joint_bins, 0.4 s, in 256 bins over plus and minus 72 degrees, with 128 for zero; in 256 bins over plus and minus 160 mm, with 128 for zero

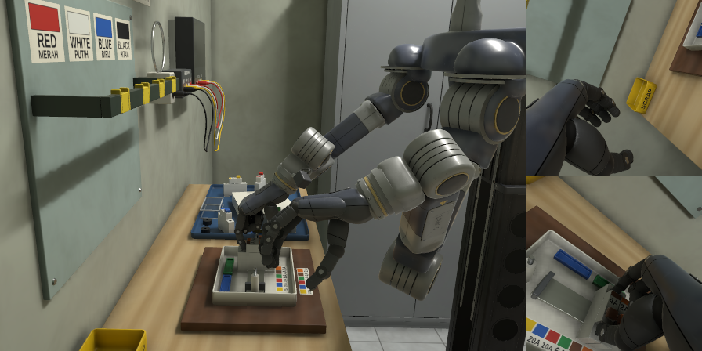R joints -8 53 -67 85 13 -97 74, 467 104 91, -1 0 -100, 100 -2 -1, 24, tips 15 20 124, 15 74 125, 6 45 63, -10 43 56, -22 42 51. L joints 28 26 32 118 39 -106 -73, 416 424 197, 42 27 -86, -84 48 -26, 46, tips 15 -16 124, 21 -77 125, 4 -78 125, -12 -78 122, -27 -80 109. Torso joints 595. Base. Camera 468 980 483, -1 -96 -26, -100 1 2

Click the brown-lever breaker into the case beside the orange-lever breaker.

128 130 130 129 129 126 127 68 127 114 131 126 143 131 128 128 128 128 128 128 128 128 128 128 128 128 128 128 128 128 123 128 128 128 128 128 128 128 128 128 128 128 128 128 128 128 128 128 128 128
